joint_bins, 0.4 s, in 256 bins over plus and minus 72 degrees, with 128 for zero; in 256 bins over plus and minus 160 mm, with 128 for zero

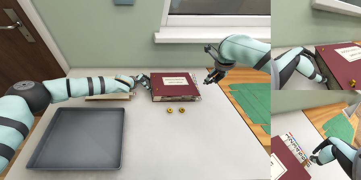R joints 90 79 -69 91 117 -114 154, 597 -373 87, -1 34 -94, 13 -93 -33, 1, tips 13 29 103, 13 49 104, 5 37 61. L joints 95 34 -87 80 40 -28 130, 655 -100 24, 0 -76 -65, -100 0 0, 47, tips 12 1 105, 13 -80 106, 5 -37 61. Torso joints 112. Base. Head -2 31. Camera 248 -5 456, 64 -2 -76, -3 -100 1

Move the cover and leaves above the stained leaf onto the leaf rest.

126 123 125 120 131 129 135 19 128 128 128 128 128 128 128 128 128 122 130 135 129 121 134 129 151 127 129 128 128 128 128 128 128 128 128 128 128 128 128 128
